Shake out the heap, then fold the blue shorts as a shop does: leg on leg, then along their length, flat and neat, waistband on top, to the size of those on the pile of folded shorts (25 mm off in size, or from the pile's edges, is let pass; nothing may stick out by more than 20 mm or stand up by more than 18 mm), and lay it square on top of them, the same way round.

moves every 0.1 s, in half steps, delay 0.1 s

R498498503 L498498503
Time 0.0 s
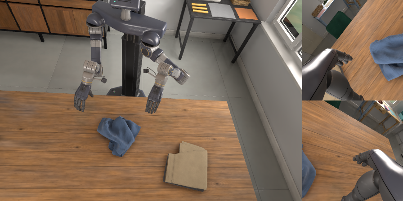C554 R432758421500600500465500406096t515488623i521606624m504606625r487607622l472604602e432764497 L530746420500600500536500593096t515512623i521394624m504394625r487393622l472396602e584745482

B502497504
B507488513
B513477525
B519466536
R490502501 B525457546
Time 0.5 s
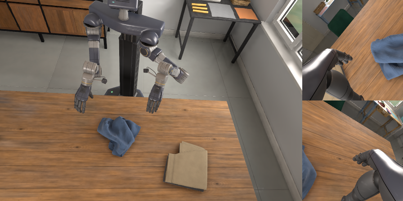C554 R433758417499600500470500405096t515488623i521606624m504606625r487607622l472604602e429764494 L531746421499600500530500595096t515512623i521394624m504394625r487393622l472396602e581745485

B529451553
B532448557
B532448558
B531450556
B528454551
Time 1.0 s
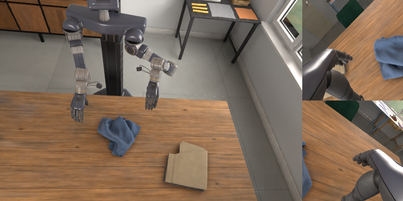C554 R431758402500600500490500400096t515488623i521606624m504606625r487607622l472604602e413764478 L526746426500600500510500599096t515512623i521394624m504394625r487393622l472396602e564745500

B524460544
B518469535
B512480523
B505491510
hold
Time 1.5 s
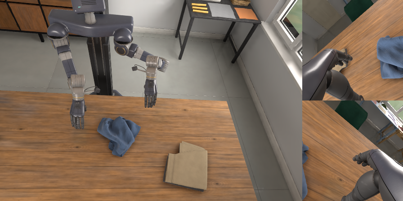C554 R432758392500600500503500400096t515488623i521606624m504606625r487607622l472604602e404764463 L523746429500600500497500600096t515512623i521394624m504394625r487393622l472396602e550746508

hold
hold
hold
hold
hold
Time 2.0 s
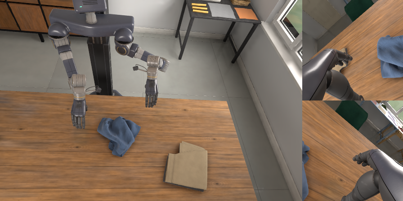C554 R433758393500600500503500400096t515488623i521606624m504606625r487607622l472604602e404764463 L524746430500600500497500600096t515512623i521394624m504394625r487393622l472396602e550745508

hold
hold
L494506499500504500500t500494501i500506501m500507500r500507500l500505503
L489516491498510499500t500489501i500512501m500512500r500512500l500509505
L486526488497516501500t500489501i500513501m500512500r500512500
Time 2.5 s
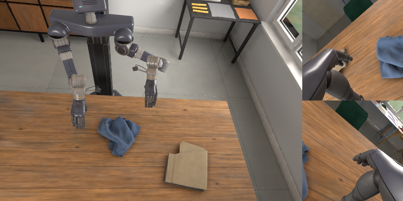C554 R433758393500600500503500400096t515488623i521606624m504606625r487607622l472604602e404764463 L524747429500600500499500600096t515509624i521398625m504397625r488397622l472398604e550746508

L484534484497520501500t500487500i500512500m500512500r500512500l501509504
L482544483497524501500t500488500i500510500m500511500r500511500l501510503
L480550482497526501500t500488501i500505500m500503500r500506500l501506502
L480554482495528501500t500497500m500502500l500501500
L482554483495528501500t500491500i500504500m500503500r500502500l500501500e482536503
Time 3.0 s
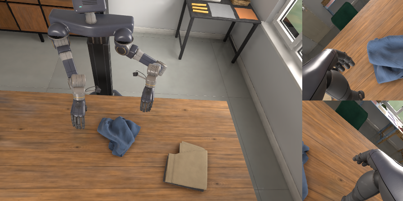C554 R433758393500600500503500400096t515488623i521606624m504606625r487607622l472604602e404764463 L519759424499600498520502598062t515490625i521414626m504412625r488413622l473412609e546754508

L484556484497526501500t501478497i500512499m500508499e485530505
L483558486497526501500t500498500i500502500m500501500
L483558486496528500500t500507500i500498500m500501500
L485560487496528500500i500494500m500498500
L488562489496526502500
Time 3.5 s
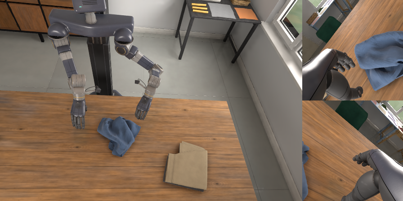C554 R433758393500600500503500400096t515488623i521606624m504606625r487607622l472604602e404764463 L515775419497600495545506589054t515486625i521417625m504416625r488415622l473413609e541764509

L488562489496526502500
L489564491496524500500
L489566491497522501500e485518498
L489566491e486518501
L491568492498504499500e481524505
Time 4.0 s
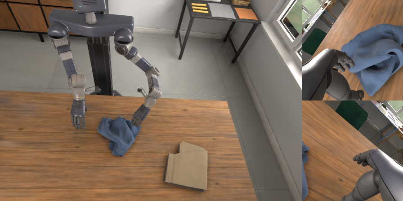C554 R433758393500600500503500400096t515488623i521606624m504606625r487607622l472604602e404764463 L512793415494600494564509577059t515490624i521416625m504415625r488415622l473413609e536771509

L491566495
L493560496
L494546499
L496532500
L497516501
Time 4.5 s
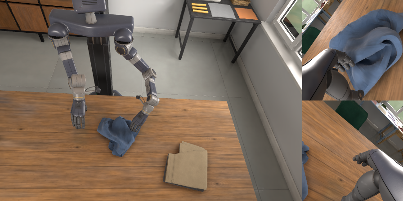C554 R433758393500600500503500400096t515488623i521606624m504606625r487607622l472604602e404764463 L511810414494600493564509576059t515490624i521416625m504415625r488415622l473413609e530777510

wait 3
L499498502
hold
L498496503
hold
hold
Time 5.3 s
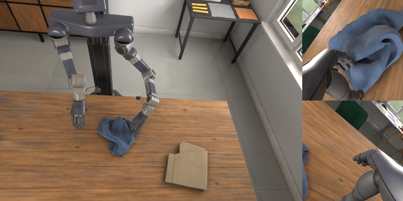C554 R433758393500600500503500400096t515488623i521606624m504606625r487607622l472604602e404764463 L511811414494600493564509576059t515490624i521416625m504415625r488415622l473413609e530778510

hold
L499502502
L497506501
L497508501
L497508501
L499510502
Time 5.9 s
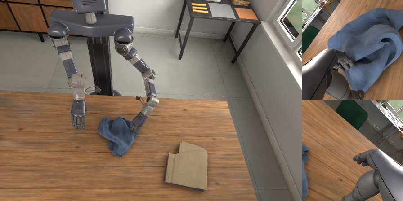C554 R433758393500600500503500400096t515488623i521606624m504606625r487607622l472604602e404764463 L511812414494600493564509576059t515490624i521416625m504415625r488415622l473413609e529779510

L499510502
L499510502
L497510501
L497510501
L499508502
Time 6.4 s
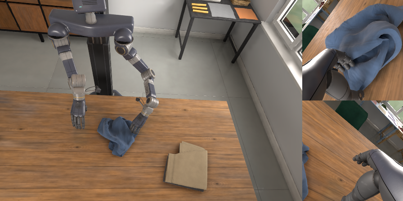C554 R433758393500600500503500400096t515488623i521606624m504606625r487607622l472604602e404764463 L511815414494600493564509576059t515490624i521416625m504415625r488415622l473413609e528780511

L498508503
L497510501
L497510501
L499498502
hold
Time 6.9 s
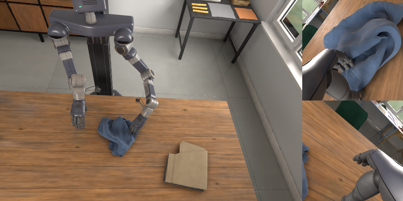C554 R433758393500600500503500400096t515488623i521606624m504606625r487607622l472604602e404764463 L511817414495600493564509576060t515491624i521416625m504415625r488415622l473413609e527780511

hold
hold
hold
hold
hold
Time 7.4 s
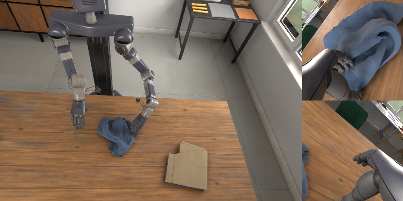C554 R433758393500600500503500400096t515488623i521606624m504606625r487607622l472604602e404764463 L511817414494600493564509576060t515491624i521416625m504415625r488415622l473413609e527780511

L497502501t499500500
hold
L499504502
L499504502
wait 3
L499506502t500497500i500502500r500506500l500507500
Lt500490500i500505500m500502500
L499504502t501482499i500509500m500504500
L497504501t501478497i500511499m500506499r500503500
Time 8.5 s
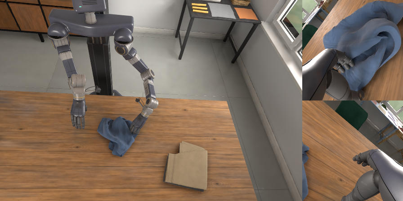C554 R433758393500600500503500400096t515488623i521606624m504606625r487607622l472604602e404764463 L511817414495600493564508576058t515490624i521417625m504416625r488419622l473418609e527780511

Lt502470493i500516498m500510499r500504500l500503500
Lt501480495m500510499r500507500l500506500
Lt500494499i500508499r500508500l500508500
L498502503t499505502i500503500m500505500r500509500l500509500
Lt499508504m500503501r500508500l500507500
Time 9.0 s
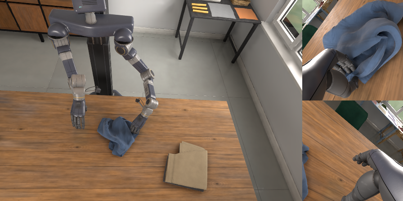C554 R433758393500600500503500400096t515488623i521606624m504606625r487607622l472604602e404764463 L510818413494600493564509576014t517460619i521433624m504428624r488427622l473425609e527781511

L499502502t499508503i500500501l500505500
L499504502t500506502r500503500l500503500
Lt500504501m500501500r500503500l500503500
Lt500504501r500501500l500501500
Lt500508502i500495501m500497501r500495500l500495500
Lt500514502i500491501m500493501r500489500l500488500
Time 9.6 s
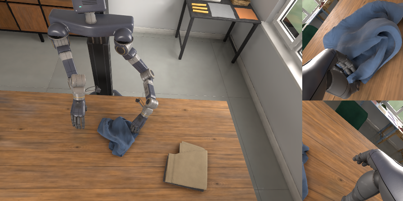C554 R433758393500600500503500400096t515488623i521606624m504606625r487607622l472604602e404764463 L510818413494600493564510576021t516468623i521434625m504431625r488436622l473434609e527781511

Lt499516502i500489501m500492501r500489500l500487500
Lt499517501i500489500m500494500r500491500
Lt499517501i500492500r500495500
L501506503t499517501i500494500
Lt499517501
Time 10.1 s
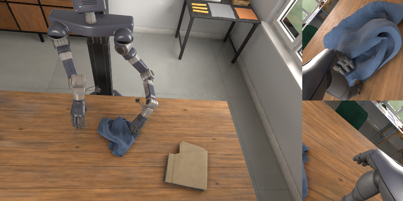C554 R433758393500600500503500400096t515488623i521606624m504606625r487607622l472604602e404764463 L510818413494600493564509576041t515478623i521421625m504422625r488422622l473420609e527781511

Lt499516500
L500506504t499515500i500501500
Lt500503501i500504500m500502500r500502500l500502500
Lt500497501i500505500
L501504503i500501500r500504500l500504500
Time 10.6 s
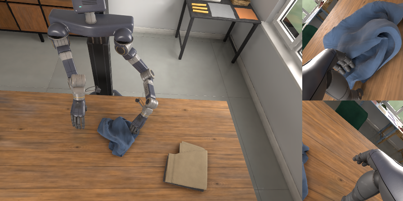C554 R433758393500600500503500400096t515488623i521606624m504606625r487607622l472604602e404764463 L510817413495600493564509576049t515487624i521421625m504423625r488423622l473421609e527780510

Lt501484498i500507499m500504499r500504500l500504500
L499506502t502473494i500512498m500508498r500504500l500504500
Lt502473494i500513498m500508498r500503500l500503500
Lt499506502i500499501m500499501r500499500l500499500
Lt498517504
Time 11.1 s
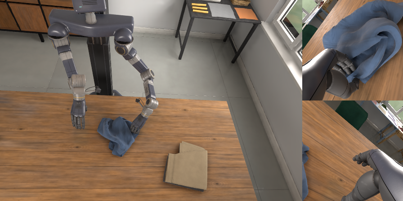C554 R433758393500600500503500400096t515488623i521606624m504606625r487607622l472604602e404764463 L511818413494600493564509576014t517461620i521431624m504431624r488428622l472426609e527781511

Lt498520504i500494502
Li500495501
L499506502t500510501
L499506502t500509501i500497500
Lt500504501i500502500m500502500r500502500l500502500
Lt500504501
Lt500501501m500501500r500506500l500506500
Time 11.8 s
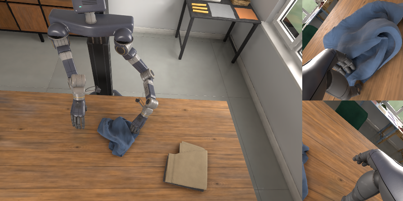C554 R433758393500600500503500400096t515488623i521606624m504606625r487607622l472604602e404764463 L510817413494600493564509576035t515476624i521426626m504427626r488427622l472425609e527780511

Lt501489498i500508498m500504499r500506500l500506500
Lt502478494i500513497m500506498
L499504502t502473491i500515496m500508497r500503500
Lt502481493i500513497m500507498r500503500l500503500
L498502503t501488496i500511497m500506499r500504500l500504500
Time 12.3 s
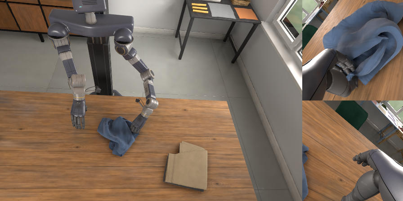C554 R433758393500600500503500400096t515488623i521606624m504606625r487607622l472604602e404764463 L511818413494600493564509576004t517455618i521437623m504434623r488433622l472431609e527781511

L498502503t500498500i500506499m500503500
L499504502t499503502i500504500m500502501r500504500l500504500
L499504502t499506503i500503500m500501501r500503500l500503500
Lt499508504i500501501r500503500l500503500
hold
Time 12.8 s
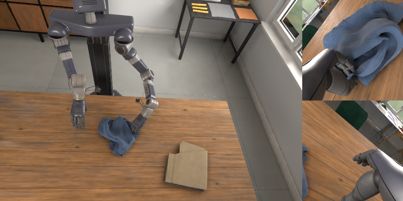C554 R433758393500600500503500400096t515488623i521606624m504606625r487607622l472604602e404764463 L510818413494600493564510576004t517457620i521439624m504437624r488439622l472437609e527781511

Lt499507503i500499501m500499501r500499500l500499500
Lt499509503i500498501r500497500l500497500
Lt499509502m500500501
Lt499501500r500503500l500503500
Lt500492498i500503499m500502499
Lt501484495i500507498m500504498
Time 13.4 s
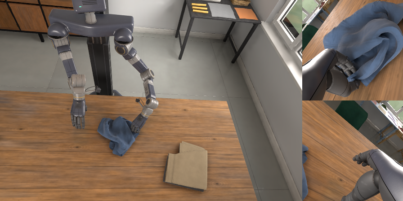C554 R433758393500600500503500400096t515488623i521606624m504606625r487607622l472604602e404764463 L510818413494600493564510576013t515466624i521438625m504437625r488438622l472436609e527781511

Lt502483494i499508497m500504498
Lt502480491i499512496m500506498
L500506504t503478488i499515494m500507497r500501500l500501500
Lt504472484i499518493m501509497
Lt504470482i499520492m501509496
Lm501510496r500501500l501501500
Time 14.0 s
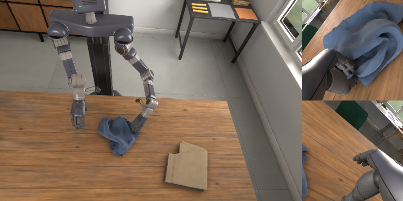C554 R433758393500600500503500400096t515488623i521606624m504606625r487607622l472604602e404764463 L510818413494600492564510576001t516456621i520440624m504440624r488442622l472440609e527781511

Lt505469481i500522491r500502500
Lm500510496l500502500
hold
Li501523491
Lm501510496
Lr500501500
Lt506468480m501510496
L502506501i503523490l500501500
L502504501m501510496
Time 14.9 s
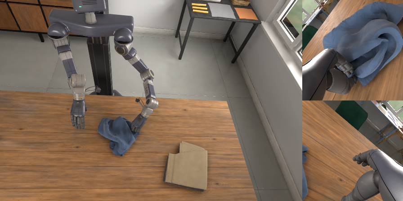C554 R433758393500600500503500400096t515488623i521606624m504606625r487607622l472604602e404764463 L510818414494600493564510576000t514455621i517439625m504441624r488445622l472443609e527781511

hold
Li501524490r500501500
Lm501511495
hold
Lt503467480
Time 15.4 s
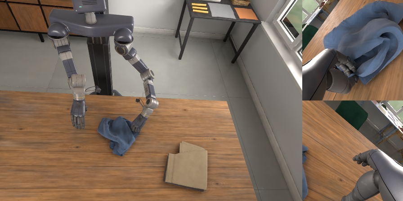C554 R433758393500600500503500400096t515488623i521606624m504606625r487607622l472604602e404764463 L511818413494600492564510576000t519455621i526440625m504441625r488445622l472443609e527781511

Lt503468480i491520491m500512495r500501500l500501500
hold
Li493521491
Li499524490
Li502526489
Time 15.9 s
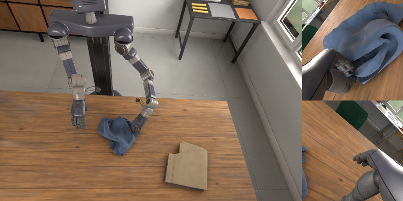C554 R433758393500600500503500400096t515488623i521606624m504606625r487607622l472604602e404764463 L510818414494600493564510576000t514453621i518439625m504442625r488446622l472444609e527781511

hold
hold
L499504502
R496500502498498499500 L497494501
R493500505496494500500 L497478501m501511495
R489498507496492500500 L495458501
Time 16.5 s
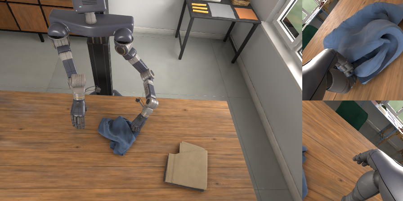C554 R433758393500600499505499400096t515488623i521606624m504606625r487607622l472604602e404764463 L510817414494600493564509576000t514453621i518439625m504442625r488447622l472444609e527781511

R487498511494490499500 L492440502
R483498513492488498500 L490430501
R482500515492486498500 L490424501l501501500
R482498515490486497500 L487424502499500502500e525472484
R482498515488484497500 L487424502496500502500e523472488
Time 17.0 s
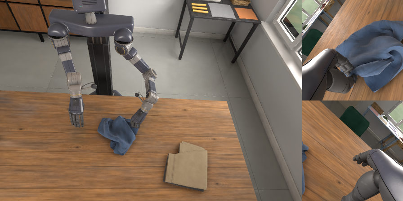C554 R429758396502600493516492402096t515488623i521606624m504606625r487607622l472604602e401769465 L508800413494600493564509576000t514453621i518439625m504442625r488447622l472445609e531776508

R480500519489484496500 L486424504495500504500i502526489
R479500520489482496500 L484424504494500506500
R479502520487482495500 L481426505494500506500
R478502522488482493500 L478426506494500506500t506468480m500512494r500501500
R478502522488482493500 L475426507493500505500e514478487
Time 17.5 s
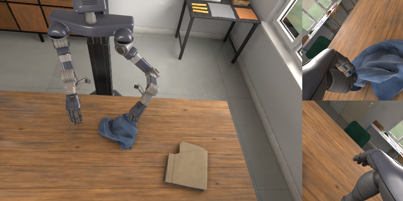C554 R425758400508598481531480407096t515488623i521606624m504606625r487607622l472604602e395777470 L504779414490599488564515575000t515453621i520439626m504442625r488447622l473445609e535770505

R478502522488482493500 L475428507493500505500e514476487
R477502524488482493500 L475426507493500508500e512476484
R479502525487482495500 L475426507493500508500i500527488e511474481
R479502525487482495500 L475428507493500505500e511472481
R479504525488482493500 L475426507493500505500e510472478
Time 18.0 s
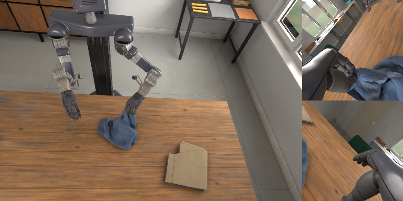C554 R420759405518594472545467417096t515488623i521606624m504606625r487607622l472604602e389785478 L498760415484597482562524574000t516453621i520439626m503443625r488447622l473445609e539764501

R479504525488482493500 L477426508494500506500l500501500e510470478
R480504523488482493500 L477426508494500506500e510468478
R480502523488482493500 L480426507492500507500e509468480
R480502523488482493500 L484426507492500507500e508470482
R481502521491482492500 L486426508490502510500e506476485
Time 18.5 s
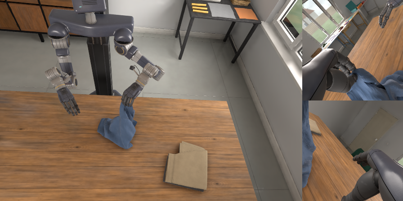C554 R415760411529589465556454430096t515488623i521606624m504606625r487607622l472604602e384790486 L492740416479595475561532572000t516452621i521439626m503443625r488447622l473446609e542755496

R481502521493482489500 L486426508486500513500e503484490
R481504521493480489500 L488426509482500515500e501486491
R481502521493480489500 L488424509482500515500
R481504521493480489500 L488424509482500515500
R481502521494480487500 L488426509483500513500t505469480
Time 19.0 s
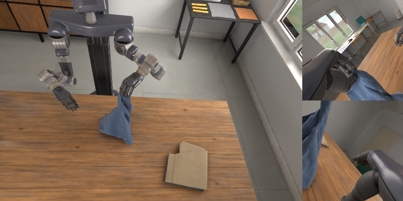C554 R411760417544582464562443445096t515488623i521606624m504606625r487607622l472604602e380793492 L489719417468587462556550566000t516452621i521439626m503443625r488447622l473446609e543750493

R481502521494480487500 L489426507483500513500
R482502520493480489500 L489426507482500515500e500484488
R484502521493480489500 L491426508482500515500e502484492
R484502521493480489500 L492426509483500513500
R484502521493480489500 L491424508485500514500
